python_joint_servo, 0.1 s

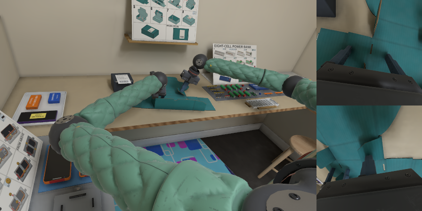R joints 68 52 -72 89 -94 73 -120, 877 -335 39, 15 30 -94, -42 -84 -34, 0. L joints 69 18 -81 88 45 -66 47, 896 -127 18, 51 -25 -82, -44 -90 0, 100. Torso joints 607. Base. Camera 122 426 600, 66 -51 -56, -54 -83 13
right.servo_j([1.180, 0.911, -1.251, 1.553, -1.641, 1.268, -2.099])
right.gripper.move(0.000)
left.servo_j([1.206, 0.319, -1.411, 1.537, 0.792, -1.151, 0.814])
left.gripper.move(0.100)
torso.move(0.607)
base.move(0.000, 0.000, 0.000)

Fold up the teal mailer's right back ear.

right.servo_j([1.168, 0.896, -1.256, 1.538, -1.652, 1.251, -2.100])
left.servo_j([1.194, 0.316, -1.416, 1.527, 0.782, -1.132, 0.813])
